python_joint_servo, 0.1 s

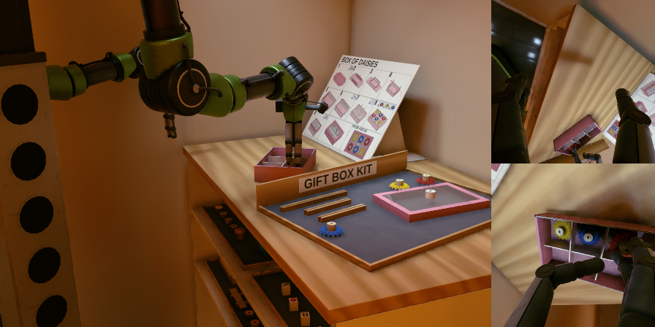R joints 9 1 92 41 -49 129, 582 -216 73, 26 14 -96, -85 -45 -29, 32, tips 0 27 115, 12 86 141, -12 66 147. L joints -5 -4 101 23 -39 157, 573 130 109, 33 -17 -93, 88 -29 37, 126, tips 0 75 146, 12 -74 147, -12 -74 147. Torso joints 720. Base. Camera -574 -872 413, 78 55 -28, 57 -82 -3
right.servo_j([0.149, 0.017, 1.601, 0.715, -0.864, 2.249])
right.gripper.move(0.032)
right.move_thumb(0.000, 0.027, 0.115)
right.move_index(0.012, 0.086, 0.141)
right.move_middle(-0.012, 0.066, 0.147)
left.servo_j([-0.088, -0.068, 1.765, 0.403, -0.677, 2.747])
left.gripper.move(0.126)
left.move_thumb(0.000, 0.075, 0.146)
left.move_index(0.012, -0.074, 0.147)
left.move_middle(-0.012, -0.074, 0.147)
torso.move(0.720)
base.move(0.000, 0.000, 0.000)

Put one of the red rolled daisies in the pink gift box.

right.servo_j([0.149, 0.021, 1.532, 0.753, -0.815, 2.192])
right.move_index(0.012, 0.081, 0.144)
right.move_middle(-0.012, 0.072, 0.145)
left.servo_j([-0.087, -0.068, 1.765, 0.406, -0.677, 2.745])
left.move_thumb(0.000, 0.075, 0.145)
left.move_middle(-0.012, -0.073, 0.147)
